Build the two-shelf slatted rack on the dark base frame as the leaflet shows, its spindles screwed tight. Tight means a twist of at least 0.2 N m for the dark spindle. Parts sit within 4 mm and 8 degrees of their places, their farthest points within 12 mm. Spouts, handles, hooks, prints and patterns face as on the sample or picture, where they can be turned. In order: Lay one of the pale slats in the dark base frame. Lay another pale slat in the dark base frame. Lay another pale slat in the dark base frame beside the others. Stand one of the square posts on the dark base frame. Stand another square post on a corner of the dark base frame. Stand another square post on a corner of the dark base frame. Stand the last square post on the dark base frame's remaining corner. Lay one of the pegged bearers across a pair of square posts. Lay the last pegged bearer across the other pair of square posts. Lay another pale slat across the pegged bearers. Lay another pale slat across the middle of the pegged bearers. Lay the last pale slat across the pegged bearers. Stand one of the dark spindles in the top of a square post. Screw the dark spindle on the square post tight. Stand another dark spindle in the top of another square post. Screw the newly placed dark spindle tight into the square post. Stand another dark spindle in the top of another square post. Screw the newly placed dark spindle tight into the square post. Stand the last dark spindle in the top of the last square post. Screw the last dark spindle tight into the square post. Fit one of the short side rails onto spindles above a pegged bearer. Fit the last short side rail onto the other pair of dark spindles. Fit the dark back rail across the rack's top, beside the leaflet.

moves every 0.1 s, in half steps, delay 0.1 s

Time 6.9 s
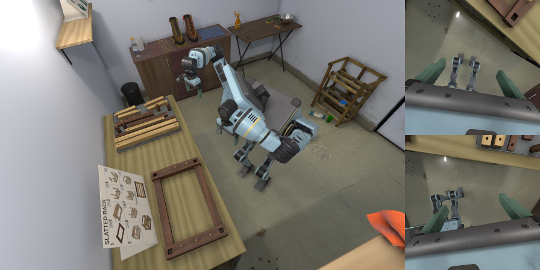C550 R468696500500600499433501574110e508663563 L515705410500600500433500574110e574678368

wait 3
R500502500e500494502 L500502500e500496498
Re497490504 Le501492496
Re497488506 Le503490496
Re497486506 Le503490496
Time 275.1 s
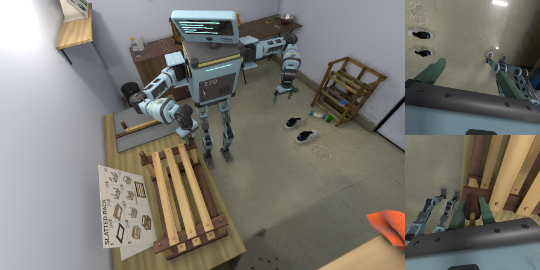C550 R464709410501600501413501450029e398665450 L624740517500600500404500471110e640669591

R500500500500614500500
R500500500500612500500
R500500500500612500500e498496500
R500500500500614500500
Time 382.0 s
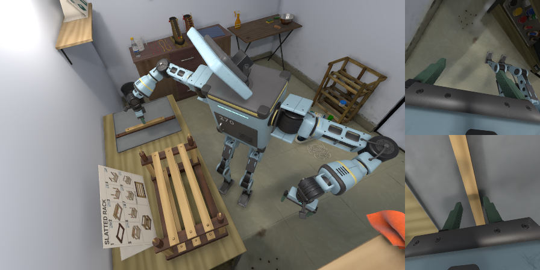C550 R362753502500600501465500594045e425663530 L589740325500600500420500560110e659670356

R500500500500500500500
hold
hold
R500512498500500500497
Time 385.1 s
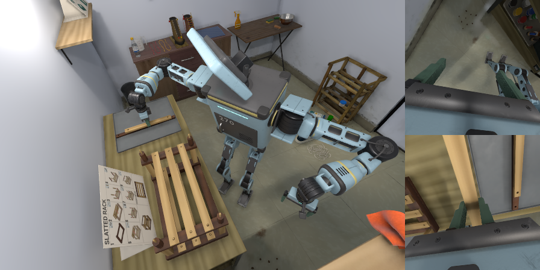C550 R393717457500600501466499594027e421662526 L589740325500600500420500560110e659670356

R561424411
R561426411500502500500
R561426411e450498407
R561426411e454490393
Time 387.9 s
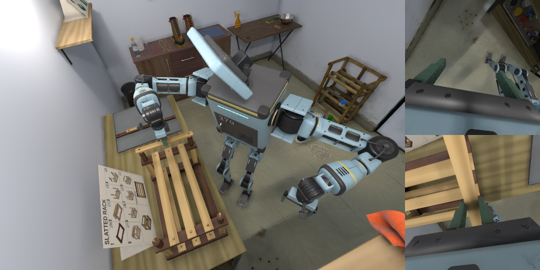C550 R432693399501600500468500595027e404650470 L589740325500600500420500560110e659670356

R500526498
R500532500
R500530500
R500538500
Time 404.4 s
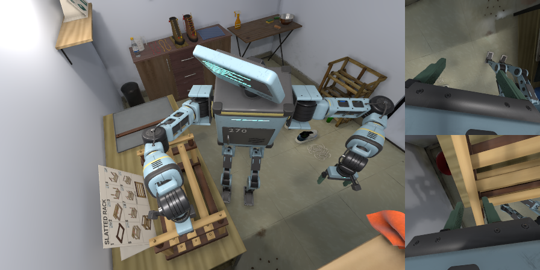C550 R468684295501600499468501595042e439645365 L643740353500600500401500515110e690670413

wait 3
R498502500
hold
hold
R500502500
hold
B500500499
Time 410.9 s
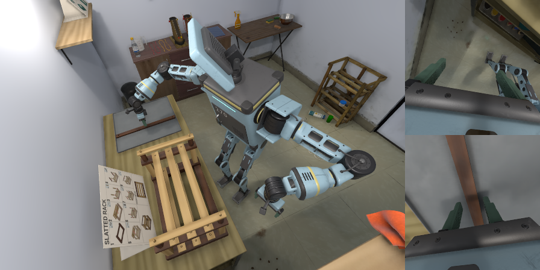C550 R362760503500600500465500594046e421674541 L556740328500600500437500578110e631670341

hold
R500514498
R500526498
R500534498e492506487
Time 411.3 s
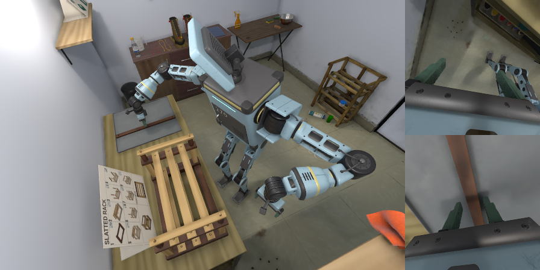C550 R363762502500600500465500594046e421674541 L556740328500600500437500578110e631670341

R498532500500500500490
R498526500
R502518500
R502510500
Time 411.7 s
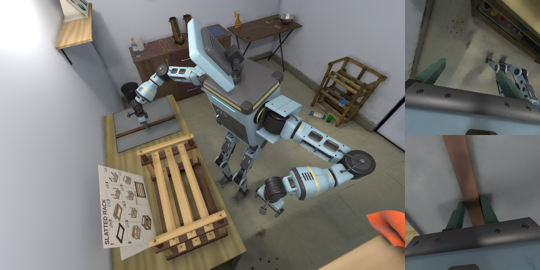C550 R362769502500600500465500594036e420676538 L556740328500600500437500578110e631670341

hold
hold
R500500500500500500464
hold
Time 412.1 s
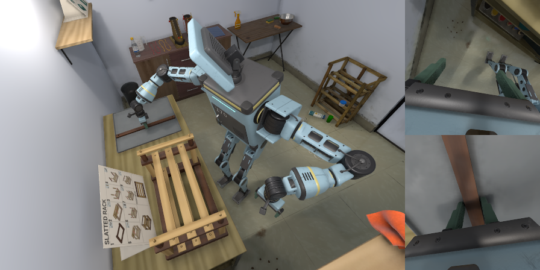C550 R363769502500600500465500594030e420677538 L556740328500600500437500578110e631670341

hold
hold
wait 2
R501468496500498500500
R504434488500494500500
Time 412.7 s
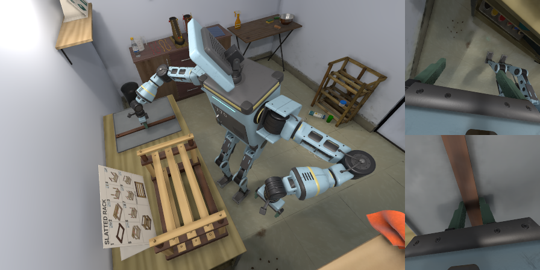C550 R363767502501600500464500593029e420676539 L556740328500600500437500578110e631670341

R510408463500484500500
R522400439500470500500
R524394425500464500500
R525394423500462500500
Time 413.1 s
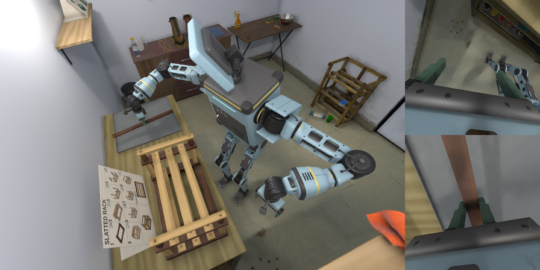C550 R366746490500600500447500585029e421670541 L556740328500600500437500578110e631670341

R525396423502462500500e485472477
R527396421502462500500
R527394421500462500500
R527398423500462498500
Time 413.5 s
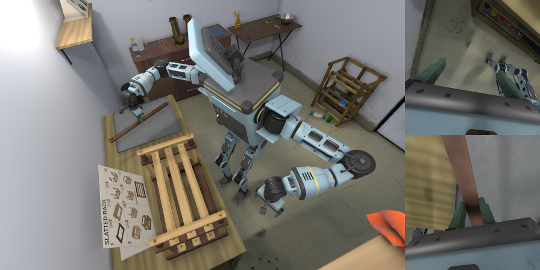C550 R371726475500600500427500569029e418666537 L556740328500600500437500578110e631670341

R525396423500462500500
R525394421500462500500e479462444
R525394421500462500500
R527396423502464500500
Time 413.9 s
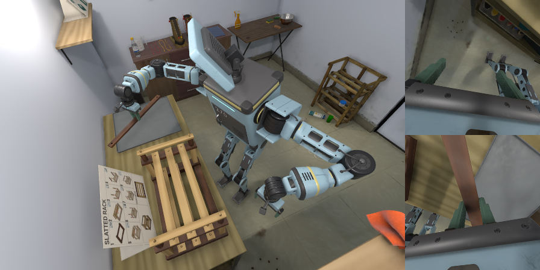C550 R377700456500600500409500542029e413657523 L556740328500600500437500578110e631670341

R526404427500466500500
R521414434500468500500
R516434450500476500500
R511456467500484500500e499472465
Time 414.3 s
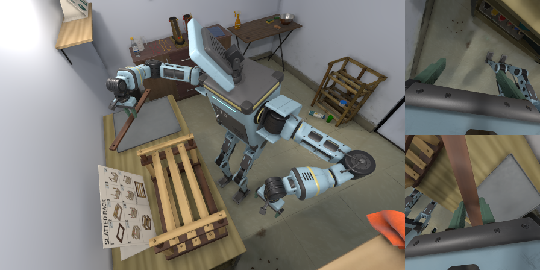C550 R381683443500600501402500521029e410651512 L556740328500600500437500578110e631670341

R505478485500492500500
R501492496
hold
hold
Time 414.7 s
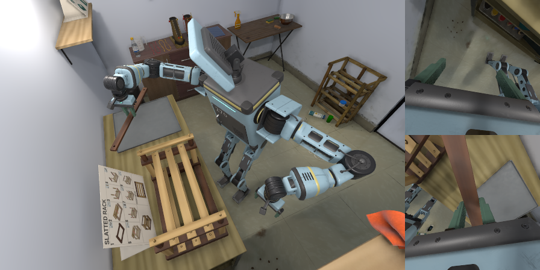C550 R382679440500600501401500516029e410648507 L556740328500600500437500578110e631670341

hold
hold
B501502504
B504506514
B508512529
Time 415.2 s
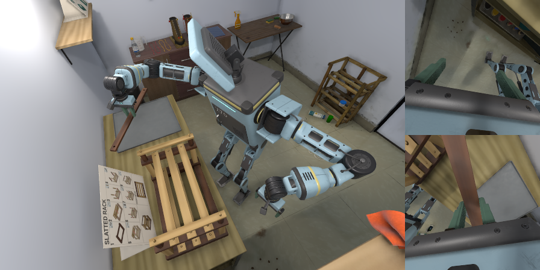C550 R383679439500600500401500515029e410648507 L557739328500600500436500577110e631670341

B511518544
B514523555
B517527564
B518530570
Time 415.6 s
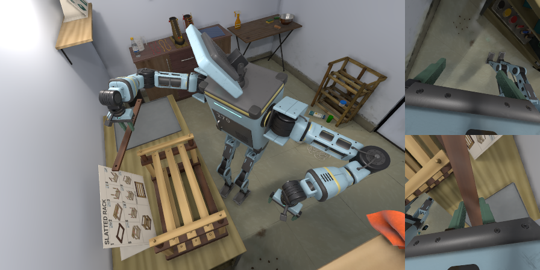C550 R388679407500600501400500501029e406648483 L576739322500600500426500568110e645670345

B518531572
B517530570
B516527564
B514524556
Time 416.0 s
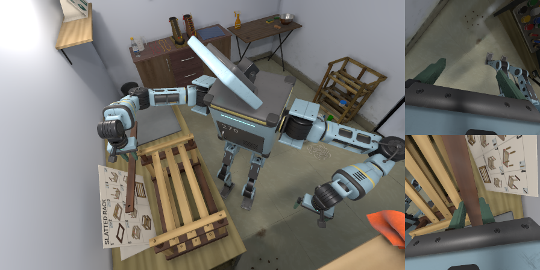C550 R404679361500600501402500480029e406648439 L606740318500600500414500550110e669670355

B511519545
B508513531
B504506516
hold
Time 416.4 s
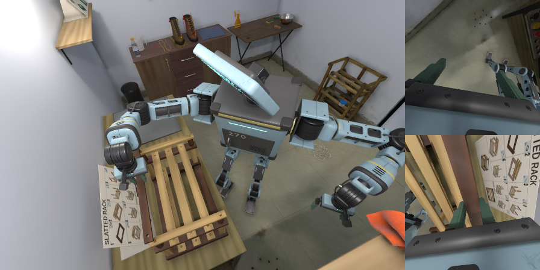C550 R418679336499600501405500468029e411648411 L624740318499600500408499539110e683670365

hold
hold
R502500498
hold
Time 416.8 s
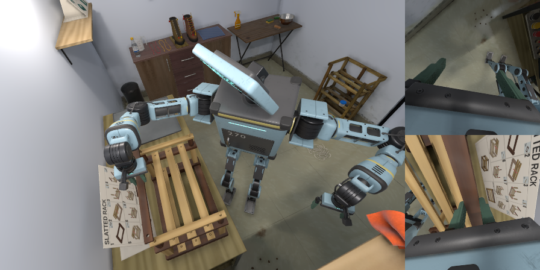C550 R418679337500600500405500468029e411648410 L623740319500600500408500539110e683670365

hold
hold
R500504500
R502524498500500498500
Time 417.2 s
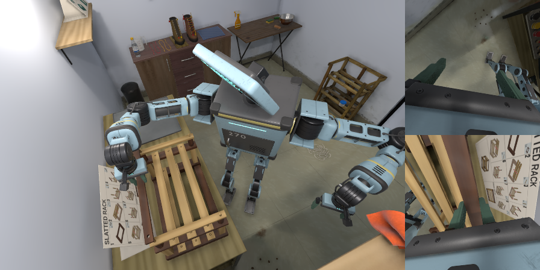C550 R418679337500600500405500468029e411648410 L624740319500600500408500539110e684670365

R503544496
R500548498500500498500
R500540500498500498500
R502522500
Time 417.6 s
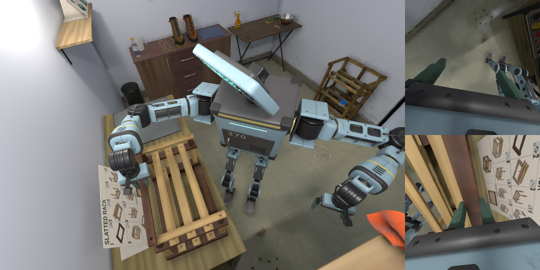C550 R418688336501600501405501468029e410651410 L624740319500600500408500539110e684670365

R502506500
hold
hold
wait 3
R500498502
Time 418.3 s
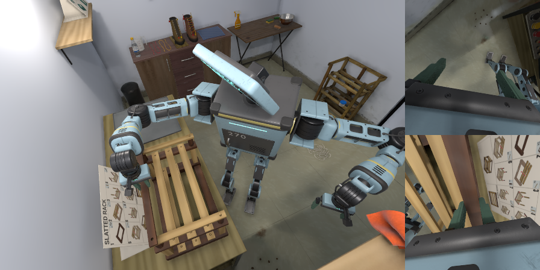C550 R418690336501600500405501468029e409653411 L624740319500600500408500539110e684670365

hold
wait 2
R500504498
R500508498
R500512500
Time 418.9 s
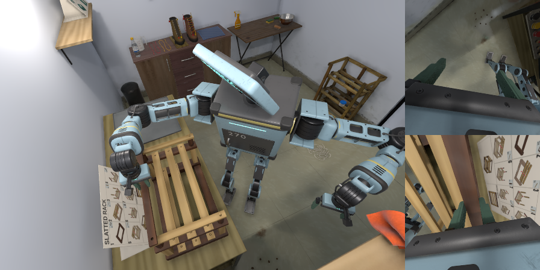C550 R418690337501600500405501468029e409653411 L624740319500600500408500539110e684670365

R498512500
R498516500
R500516500
R500512500
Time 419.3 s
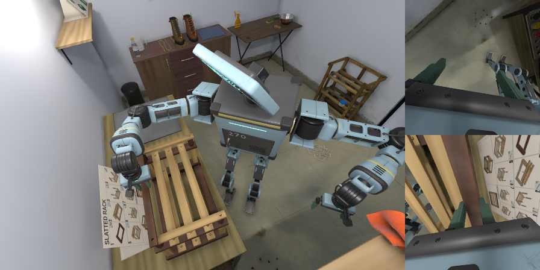C550 R418693336502600500405501468029e409654411 L624740319500600500408500539110e684670365

hold
hold
hold
R500514500
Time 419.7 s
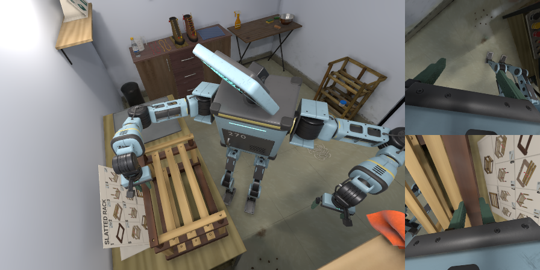C550 R418694336502600500405501468029e409655411 L624740319500600500408500539110e684670365

R500526502500502500500
R500532502
R498534500
R498536500
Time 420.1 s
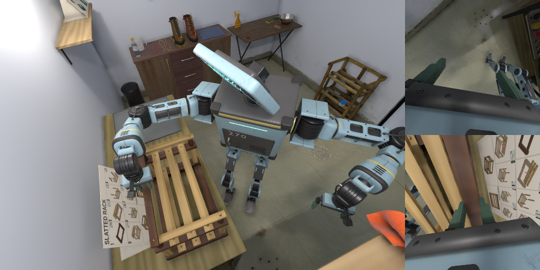C550 R418696337501600499405501468029e409656412 L624740319500600500408500539110e684670365

R498534500
R498522500
R498512502e500496502
R498510502
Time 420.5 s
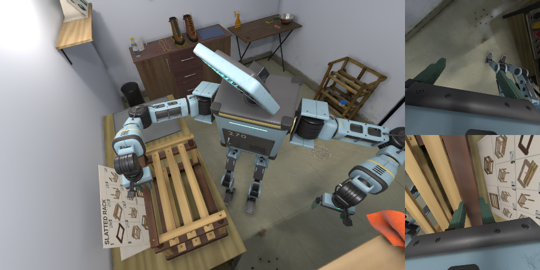C550 R418696337501600499405501469029e409656412 L624740319500600500408500539110e684670365

hold
hold
R498506500502500500510
R498502500500500500515
hold
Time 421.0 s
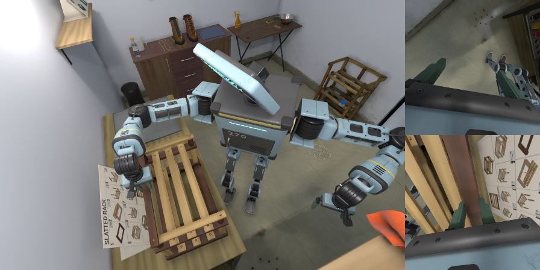C550 R418696337501600499405501469033e409655412 L624740319500600500408500539110e684670365

R502494502
R504474503
R508454503
R529444511
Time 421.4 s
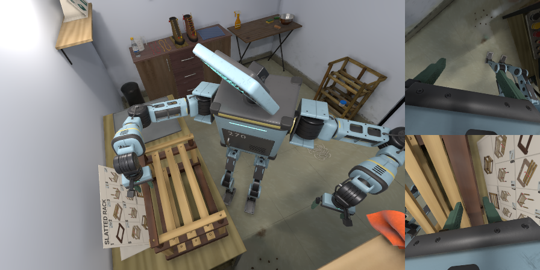C550 R418694337501600499405501469044e409654412 L624739319500600500408500539110e684670365

R553446521
R574446530
R583448536e506468501
R580450533e507458505
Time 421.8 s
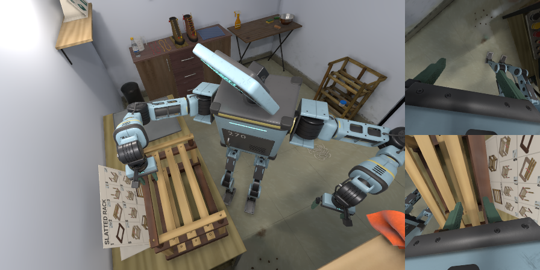C550 R429682341501600499405501468044e409650413 L624739319500600500408500539110e684670365

R568458529e510458502
R551470520
R536478514
R517490507
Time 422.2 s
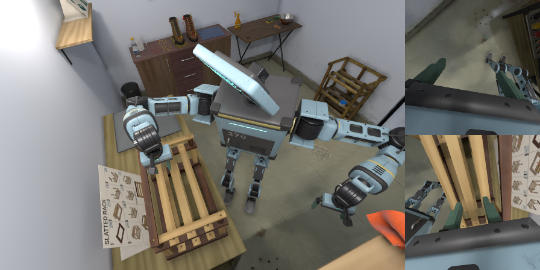C550 R444672347501600499405500469044e411642413 L624739319500600500408500539110e684670365

hold
R500502500
R500502500500500500500
hold
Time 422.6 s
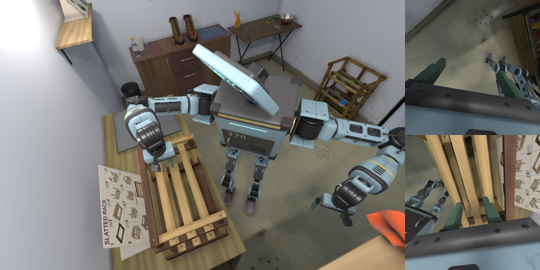C550 R446671348501600499405501468044e412641413 L624740319500600500408500539110e684670365

hold
hold
hold
hold
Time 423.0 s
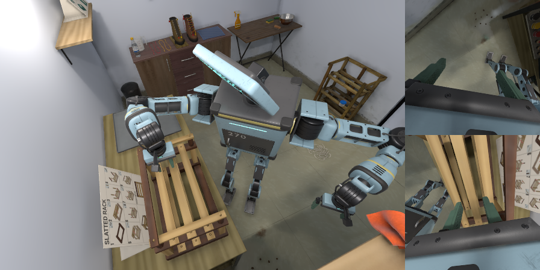C550 R446671348501600499405501468044e412641413 L624740319500600500408500539110e684670365

R500500500
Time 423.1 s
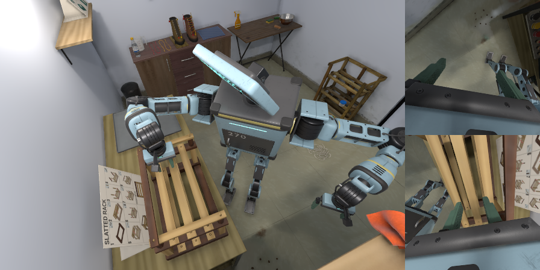C550 R446671348501600499405501468044e412641413 L624740319500600500408500539110e684670365

done
